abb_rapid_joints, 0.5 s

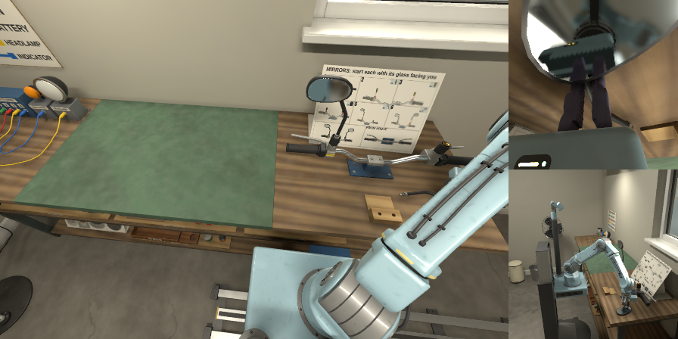R joints 42 47 -13 95 4 46 -148, 417 -426 13, 2 0 -100, -95 30 -2, 10. Torso joints 490. Base. Camera 13 193 647, 58 7 -81, 12 -99 0
MoveAbsJ [42.0,47.0,-12.7,94.7,4.0,45.9,-147.5], vmax, fine, tool0;
g_MoveTo 10.1;
Set_torso [489.6];
Set_base [0.0,0.0,0.0];

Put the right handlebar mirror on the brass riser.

MoveAbsJ [61.2,42.4,7.7,99.5,11.3,39.3,-155.9], vmax, fine, tool0;
g_MoveTo 0.0;
Set_base [0.0,-0.2,0.0];
